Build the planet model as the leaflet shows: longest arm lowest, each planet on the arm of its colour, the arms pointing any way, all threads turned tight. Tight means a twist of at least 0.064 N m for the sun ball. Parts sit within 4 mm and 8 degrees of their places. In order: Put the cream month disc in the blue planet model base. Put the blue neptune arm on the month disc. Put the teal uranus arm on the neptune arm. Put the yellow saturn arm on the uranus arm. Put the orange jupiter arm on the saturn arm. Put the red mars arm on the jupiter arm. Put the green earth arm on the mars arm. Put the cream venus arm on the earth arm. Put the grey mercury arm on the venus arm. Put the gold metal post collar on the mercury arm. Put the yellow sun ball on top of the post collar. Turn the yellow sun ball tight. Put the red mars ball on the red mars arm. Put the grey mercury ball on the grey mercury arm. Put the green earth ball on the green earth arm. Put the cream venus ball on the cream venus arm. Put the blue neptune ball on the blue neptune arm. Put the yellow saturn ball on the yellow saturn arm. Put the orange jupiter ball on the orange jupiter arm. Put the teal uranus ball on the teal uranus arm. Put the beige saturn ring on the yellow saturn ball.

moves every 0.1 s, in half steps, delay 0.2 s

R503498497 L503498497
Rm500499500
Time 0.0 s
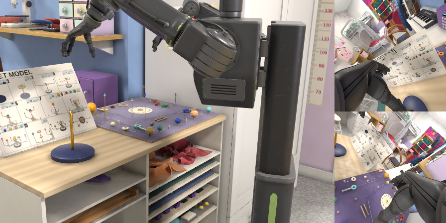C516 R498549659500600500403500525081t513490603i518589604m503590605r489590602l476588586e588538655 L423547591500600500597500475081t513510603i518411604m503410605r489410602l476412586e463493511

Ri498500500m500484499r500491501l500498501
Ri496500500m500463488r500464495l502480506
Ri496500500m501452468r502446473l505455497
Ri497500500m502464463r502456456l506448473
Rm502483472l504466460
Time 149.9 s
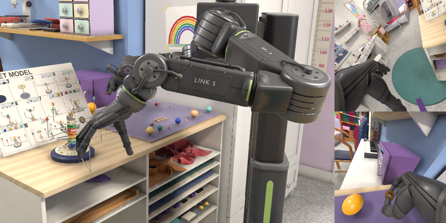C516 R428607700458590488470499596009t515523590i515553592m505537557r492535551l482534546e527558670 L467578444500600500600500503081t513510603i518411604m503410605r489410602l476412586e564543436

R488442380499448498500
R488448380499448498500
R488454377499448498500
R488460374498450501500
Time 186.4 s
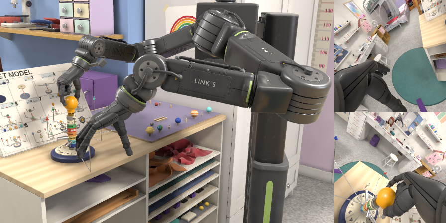C516 R418583568500600500424500435027t504511605i520563605m505538559r492535552l482534548e483551640 L467578444500600500600500503081t513510603i518411604m503410605r489410602l476412586e565543436

Rt502497499i498501499
Rt500494500i500504500
Rt498495500i502503500
Rt492497500i507501500
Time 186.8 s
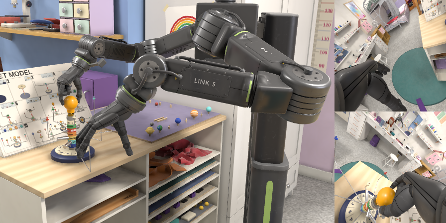C516 R418583568500600500424500435029t512510604i512565605m505538559r492535552l482534548e483551640 L467578444500600500600500503081t513510603i518411604m503410605r489410602l476412586e565543436

Rt485502500i514497500
Rt482507499i517494500
Rt487509499i513492500
Rt495510500i505491500
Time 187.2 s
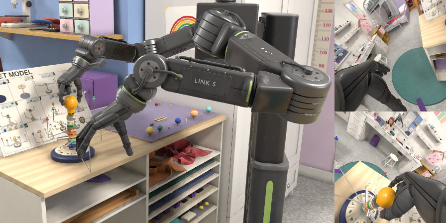C516 R418583568500600500424500435035t505505605i519567605m505538559r492535552l482534548e483551640 L467578444500600500600500503081t513510603i518411604m503410605r489410602l476412586e565543436

Rt503511501i497489499
Rt507512501i493489498
Rt508507501
Rt509506501i494492498
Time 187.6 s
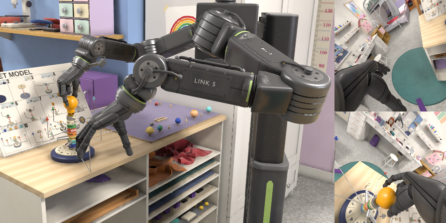C516 R418583568500600500424500435018t494517604i531557605m505538559r492535552l482534548e483551640 L467578444500600500600500503081t513510603i518411604m503410605r489410602l476412586e565543436

Rt509505501i493493498
Rt510505500i492493498
Rt511505499i491493497
Rt512506499i491492498
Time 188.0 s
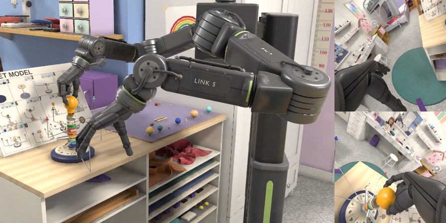C516 R418583568500600500424500435020t497516605i528559605m505538559r492535552l482534548e483551640 L467578444500600500600500503081t513510603i518411604m503410605r489410602l476412586e565543436

Rt512507499i491492498
Rt510508499i492491498
Rt508509499i494490498
Rt503498500i497501500
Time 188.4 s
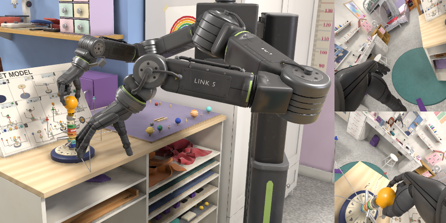C516 R418583568500600500424500435027t508511605i517563605m505538559r492535552l482534548e483551640 L467578444500600500600500503081t513510603i518411604m503410605r489410602l476412586e565543436

Rt501495500i499503500
Rt499494500i500504500
Rt495496500i505502500
Rt488500500i511499500
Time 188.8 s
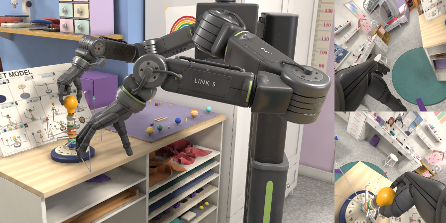C516 R418583568500600500424500435030t512509605i512566605m505538559r492535552l482534548e483551640 L467578444500600500600500503081t513510603i518411604m503410605r489410602l476412586e565543436

Rt483505499i517495500
Rt484508499i515493500
Rt491509499i508492499
Rt500511501i500490499
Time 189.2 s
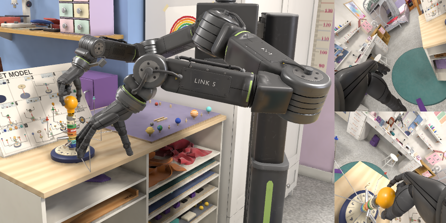C516 R418583568500600500424500435033t501506605i523566605m505538559r492535552l482534548e483551640 L467578444500600500600500503081t513510603i518411604m503410605r489410602l476412586e565543436

Rt506512501i494489498
Rt510509502i494490499
Ri494492499
Rt509505500i494492498
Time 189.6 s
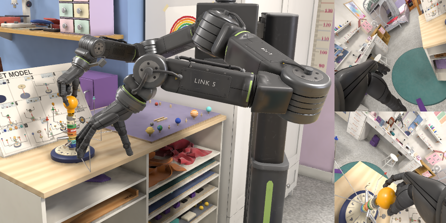C516 R418583568500600500424500435018t494517604i530557605m505538559r492535552l482534548e483551640 L467578444500600500600500503081t513510603i518411604m503410605r489410602l476412586e565543436

Rt509505500i492493498
Rt511505499i491493497
Rt512506499i491493497
Rt512507499i491492498
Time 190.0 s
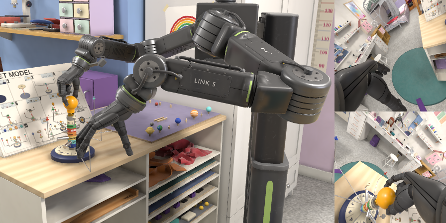C516 R418583568500600500424500435021t498515605i527559605m505538559r492535552l482534548e483551640 L467578444500600500600500503081t513510603i518411604m503410605r489410602l476412586e565543436

Rt511508499i492491498
Rt510509499i494490499
Rt504499500i495500500
Rt502496500i498502500
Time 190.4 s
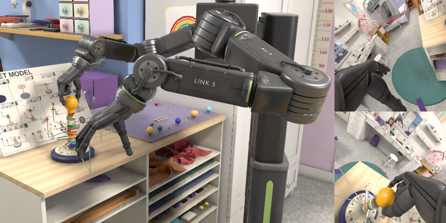C516 R418583568500600500424500435027t507511604i517564605m505538559r492535552l482534548e483551640 L467578444500600500600500503081t513510603i518411604m503410605r489410602l476412586e565543436

Rt500494500i499504500
Rt497496500i502503500
Rt491499500i509501500
Rt485503500i515496500
